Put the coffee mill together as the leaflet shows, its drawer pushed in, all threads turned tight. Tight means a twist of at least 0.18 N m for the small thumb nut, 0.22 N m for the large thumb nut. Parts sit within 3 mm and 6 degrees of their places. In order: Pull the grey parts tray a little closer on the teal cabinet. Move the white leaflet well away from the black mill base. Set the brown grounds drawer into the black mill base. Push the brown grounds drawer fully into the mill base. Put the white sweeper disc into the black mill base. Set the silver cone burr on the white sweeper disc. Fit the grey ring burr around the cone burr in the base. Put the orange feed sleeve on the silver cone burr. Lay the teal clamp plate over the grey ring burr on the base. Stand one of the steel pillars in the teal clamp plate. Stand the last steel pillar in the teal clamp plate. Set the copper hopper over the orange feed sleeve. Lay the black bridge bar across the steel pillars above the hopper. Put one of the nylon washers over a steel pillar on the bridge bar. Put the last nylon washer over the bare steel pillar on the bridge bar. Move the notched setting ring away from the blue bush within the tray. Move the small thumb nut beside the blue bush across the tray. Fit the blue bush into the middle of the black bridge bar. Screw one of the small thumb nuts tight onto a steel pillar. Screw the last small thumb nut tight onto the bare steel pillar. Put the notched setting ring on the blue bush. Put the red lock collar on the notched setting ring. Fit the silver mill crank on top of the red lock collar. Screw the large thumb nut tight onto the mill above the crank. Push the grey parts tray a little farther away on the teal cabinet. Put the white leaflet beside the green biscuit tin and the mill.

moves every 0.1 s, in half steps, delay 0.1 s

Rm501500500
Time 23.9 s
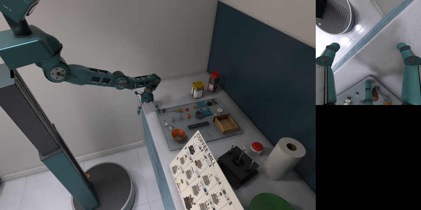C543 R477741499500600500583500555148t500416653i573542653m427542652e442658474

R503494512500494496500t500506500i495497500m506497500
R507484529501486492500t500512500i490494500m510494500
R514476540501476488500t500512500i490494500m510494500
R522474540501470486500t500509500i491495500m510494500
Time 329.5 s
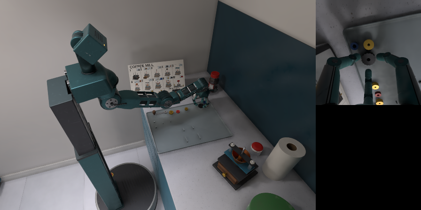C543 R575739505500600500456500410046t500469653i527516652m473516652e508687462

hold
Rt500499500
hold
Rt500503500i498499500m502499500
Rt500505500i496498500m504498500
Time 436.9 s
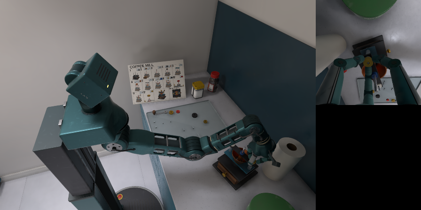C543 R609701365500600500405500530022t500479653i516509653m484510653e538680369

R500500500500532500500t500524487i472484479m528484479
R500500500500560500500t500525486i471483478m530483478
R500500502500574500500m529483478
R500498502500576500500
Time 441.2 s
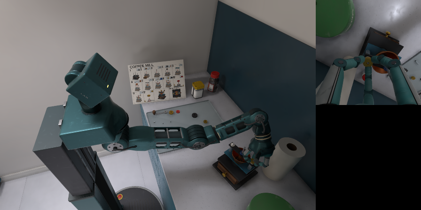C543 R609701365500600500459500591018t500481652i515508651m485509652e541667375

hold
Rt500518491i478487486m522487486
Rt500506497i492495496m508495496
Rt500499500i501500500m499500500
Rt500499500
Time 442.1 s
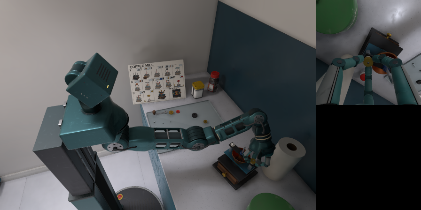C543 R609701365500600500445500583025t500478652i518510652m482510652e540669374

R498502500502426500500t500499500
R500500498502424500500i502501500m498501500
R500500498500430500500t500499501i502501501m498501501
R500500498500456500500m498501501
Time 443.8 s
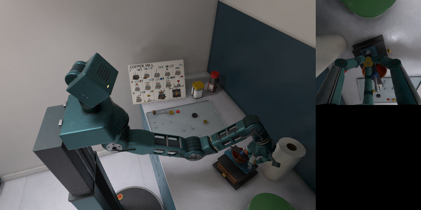C543 R609701365500600500405500532019t500482652i515509652m485509652e538680369

R498498502500574500500
R498498502500576500500t500525485
R498498502498576500500
R498498502498572500500
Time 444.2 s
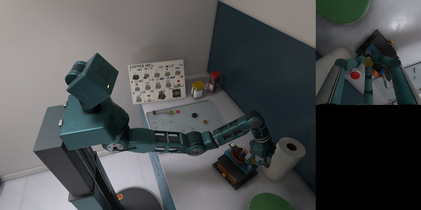C543 R609701365500600501432499573018t500483652i515509652m485509652e539674373

R498498502500546500500
R498498502500518500500
Rt500522488m531482478
hold
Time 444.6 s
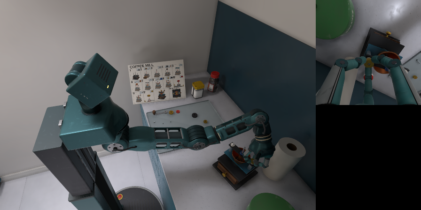C543 R609701364500600500460500592018t500485651i515509651m483510652e541667375

Rt500516492i477487486m525486485
Rt500506497i492495496m509495496
R500498506500498500500t500500499i501500500m499500500
Rt500499500
R500500506500494500500t500499500i501501500m499501500
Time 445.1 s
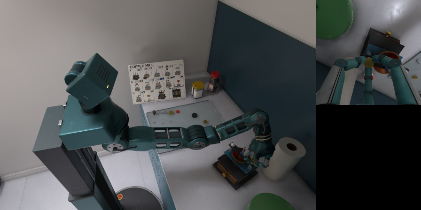C543 R609701364500600500460500592022t500483652i517510652m481511653e541667375

R500500504500468500500t500499499i501501499m498501499
R500500504500438500500t500498499i503501500m497502500
R500500502500426500500t500499498i503501499m498501500
R498500500500424500500i502501500
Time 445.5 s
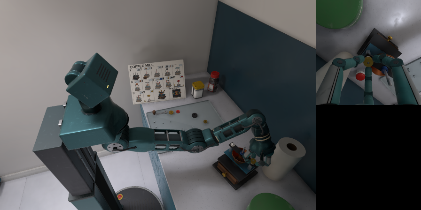C543 R609701365500600500434500575027t500479652i519511652m479512652e539672374

R498500498500424500500t500500499
R500500498502430500500
R500500498502456500500
Rt500501500
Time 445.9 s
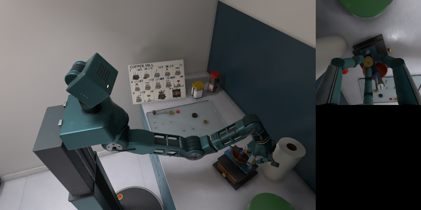C543 R609701365500600500405500531029t500479650i520512652m479512652e538680369

Rt500498501
hold
Rt500499502i499500501m502499500
Rt500502501i497499501m504498500
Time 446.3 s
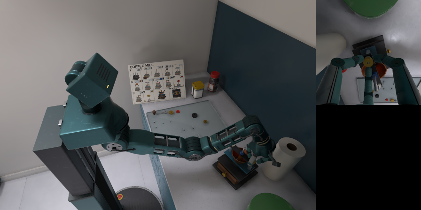C543 R609701365500600500404500528030t500478651i520512652m479512652e537680368

R500500500500502500500t500503501
Rt500504500i496498500m504498500
Rt500505500i495497500m504498500
R500500500500502500500t500500499m504498500
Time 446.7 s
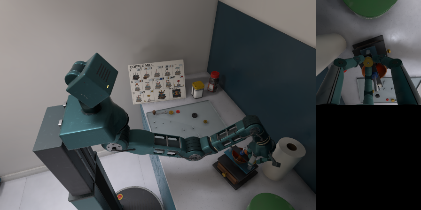C543 R609701365500600500404500529023t500480653i517510653m483510652e537680369

Rt500505498i494497497m505497497
R500500500500502500500t500514493i483490489m517490490
R500500500500506500500t500523487i473484480m527484480
R500500500500532500500t500525486i470483478m530483478
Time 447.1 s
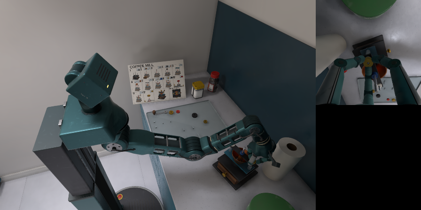C543 R609701365500600501405500531019t500482652i515509652m484509652e538680369

R500498502500560500500
R500498502500574500500i471483479
R500498502500576500500
R500498502498576500500
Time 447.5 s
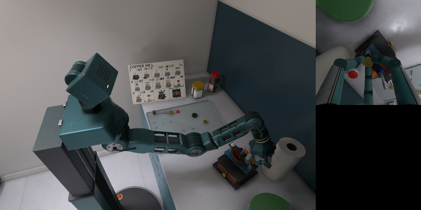C543 R609701365500600501427499568018t500483651i515509652m485509652e538676372

R500498500498570500500
R498498500500544500500
R498498500500518500500
hold
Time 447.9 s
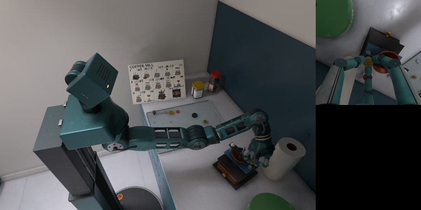C543 R609701365500600501460499591019t500482652i515509652m485509652e540667375

hold
Rt500518491i477487485m523487485
R500498502500498500500t500506497i492495496m508495496
Rt500499500i501500500m499500500
R500500500500494500500t500499500
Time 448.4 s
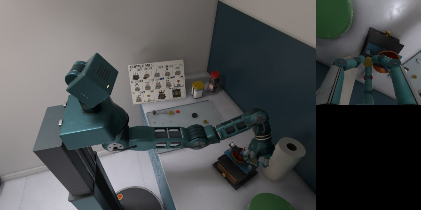C543 R609701365500600500460500591020t500481652i516509652m484509652e541667375

R500500500500468500500t500499500i501501500m499501500
R500500500500440500500t500499500i501501500m499501500
R500500500500426500500t500497499i503501499m497502499
R498500498500424500500m497502500
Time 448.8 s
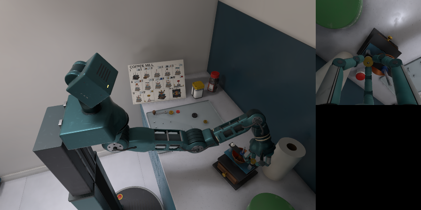C543 R609701365500600500434500575025t500479652i518510653m482510652e540672374

R498500498500424500500i503502500
R500500500500430500500t500499501
R500500498500458500500t500499501m499501501
R500500500500486500500
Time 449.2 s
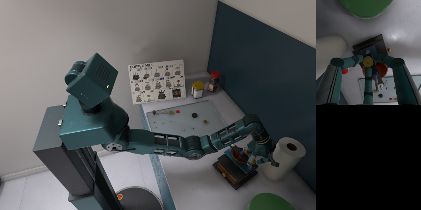C543 R609701365500600500405500531031t500476652i521512652m480512652e538679369

hold
hold
Rt500502500i498499500m503498500
Rt500505500i496498500m505497500
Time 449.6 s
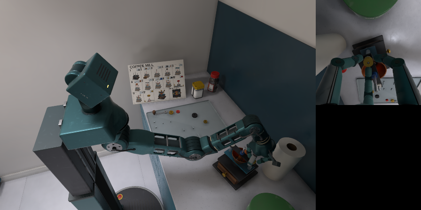C543 R609701365500600500404500529032t500476652i521512652m479512653e538680369

R500500498502502500500
Rt500505500i496498500m505497500
R500500500500502500500t500499500i496498500m505497500
Rt500499500i496498500m501500499
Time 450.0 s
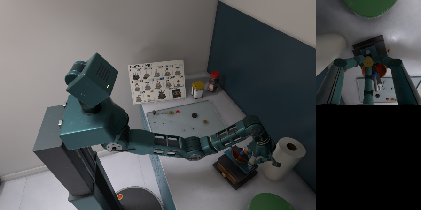C543 R609701365500600501404499530022t500480653i517510652m483510653e538680369

R500500500500502500500t500506498i494496497m508496496
R500500500500508500500t500517493i482490489m519489488
R500500500500532500500t500520491i478487486m524486485
R500500500500560500500t500518491i479488486
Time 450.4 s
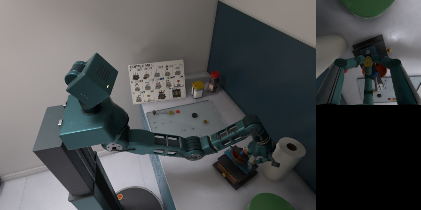C543 R609701365500600500407499535019t500482652i515509652m485509652e538680369

R500498500500572500500t500520489i476486484m526485482
R500498500498574500500t500522488i473485482m529484480
R498500500498576500500t500525485i471483478m530483477
R498498500500570500500t500522488i473485482m527485481
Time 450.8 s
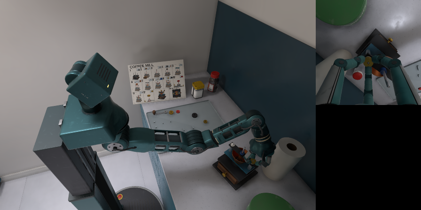C543 R609701365500600500437500578018t500482652i515509652m486508652e539674373

R498498498500544500500t500524486i471484479m530483478
Rm529484479
R496498496t500526485m528485479
R496498496500502500500m527485480
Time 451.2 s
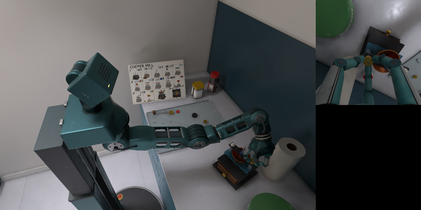C543 R610701366500600500460500591018t500481652i516509652m487507651e541667375

hold
hold
Rt500520490i477487485m521488486
Rt500507497i491495496m508496496
R496498496500498502500t500499500i500500501m499500500
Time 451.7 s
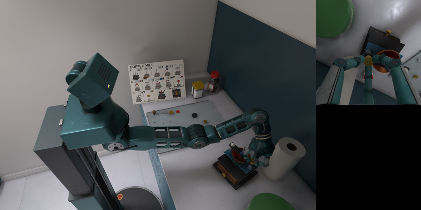C543 R610701366500600500460500592018t500481652i517510652m487507651e541666375

R496500496500492502500t500499500i501500500
R496500496500466500500t500498500i501501500m499501500
R498500498502438500500t500498499i502501499m500500499
R498500498500426500500t500496500i503502500m498501499
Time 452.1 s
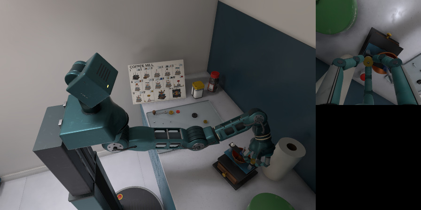C543 R609701365500600500445500584024t500479652i518510653m484509653e540669375

R500500498500424500500t500497500
R500500500500424500500t500499500
R500500500500428500500
R500500498502456498500m498501500
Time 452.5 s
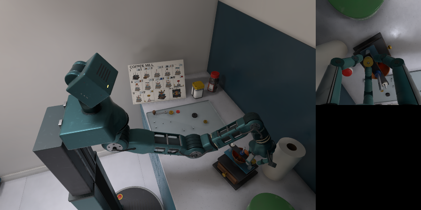C543 R609701365499600500409499541029t500476652i521512652m482510652e538678371

R500500500502484498500m497502500
Rm497502501
Rt500499501
Rt500502501i498499500m501499501
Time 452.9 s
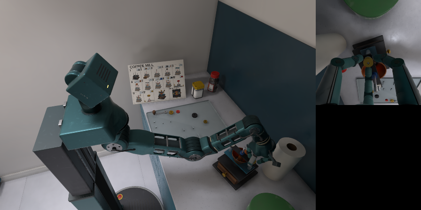C543 R609701365500600500404500528031t500476652i521512652m479512652e537680369

R500500498500502500500t500504500i496497500m504498500
Rt500506500
R500500500500502500500t500506500i495497500m505497500
Rt500505500i495497500m504498500
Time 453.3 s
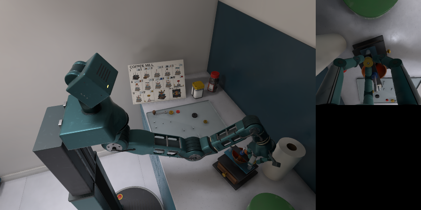C543 R609701365500600500404500529024t500480653i517510653m482510652e537680369

R500500502500502502500t500501500i499499500m501500500
Rt500510495i488493493m512493494
R498500500500502500500t500520489i476486484m523487485
R498500500500508500500t500526484i469482476m530483477
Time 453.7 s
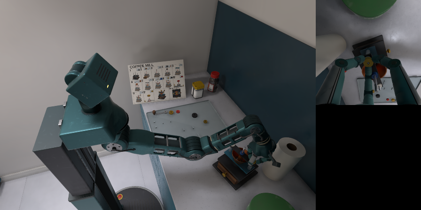C543 R609701365499600500405499530020t500482653i516509653m484509652e538679369

R498498502500532500500i470483478
R498498502500560500500m529483479
R498498502500572500500
R498498502500576500500
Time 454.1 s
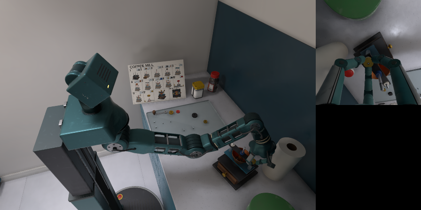C543 R609701365499600501418499557019t500482652i515509652m485509652e538678371

R500498502498578500500
R500498500498572500500
R498498500500546498500
hold
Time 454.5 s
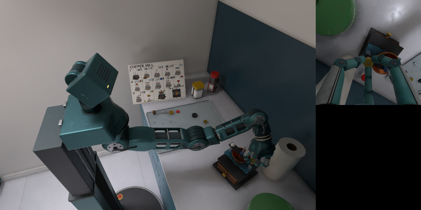C543 R609701365500600500457499590019t500483652i515509652m484509652e540668374

R500498504500504500500t500523487m530482478
hold
hold
Rt500516492i477487485m524486485
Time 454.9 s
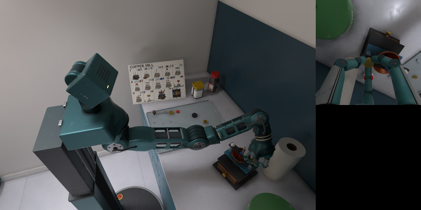C543 R609701364500600501460500592018t500485651i515509652m483510652e541667375

Rt500506498i492495496m509495496
R500498506500498500500t500499500i501500500m500500501
R500498506500492500500m499500500
R500500506500466500500t500499499i501501500m499501500
R500500504500440500500t500499499i501501499m498501499
R500500502500426500500t500498499i503502500m497502500
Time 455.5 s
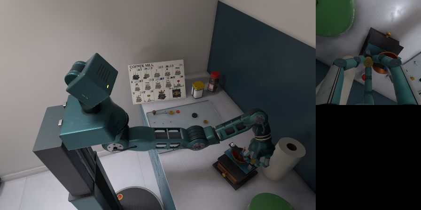C543 R609701365500600500450500587024t500480652i517510652m481511653e540669374

R500500500500424500500i503502500
R500500498500424500500t500499499i502501500
R500500498500430500500t500500499
R500500498500456500500i501500500
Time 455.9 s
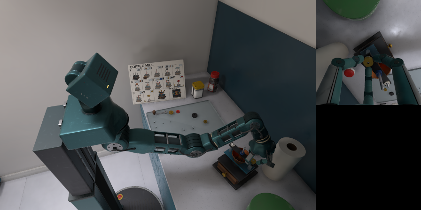C543 R609701365499600500411499546029t500478651i520511652m479512653e538678371

Rt500499501i501501500
Rt500498502
Rt500497502
Rt500500501i498499501m503498500
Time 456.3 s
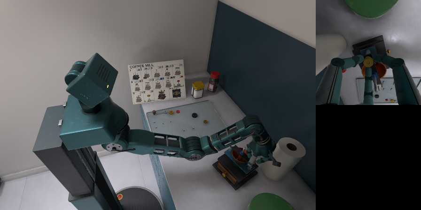C543 R609701365499600500404500528031t500477652i521512652m479512653e538680369

Rt500505500i496498500m505497499
Rm505497500
R500500500500502500500t500505500i495497500m505497500
Rt500501500i496498500m504498500
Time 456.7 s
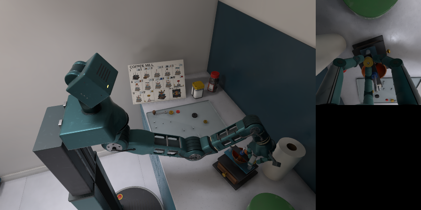C543 R609701365499600500404499529024t500480653i518510652m482510652e538680369

R498500500500502500500i499500500m501499500
Rt500510495i488493493m513493493
R500500500500502500500t500520489i477487485m524486484
Rt500526485i470483478m531482477
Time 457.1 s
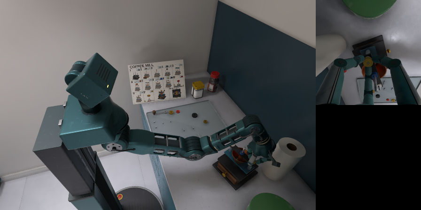C543 R609701365500600500405500530021t500480653i516509652m484509653e538680369

R500498500500502500500
R500498500500506500500
R500498500500532500500m529483478
R500498500500560500500
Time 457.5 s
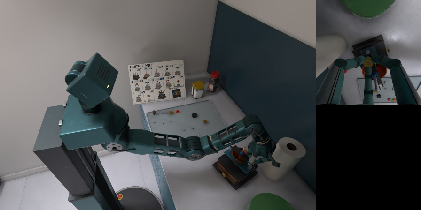C543 R609701365499600500405499532018t500482651i515509652m485509652e538680369

R500498500500572500500
R498498500500576498500
R498498500498576500500
R500498500498570500500
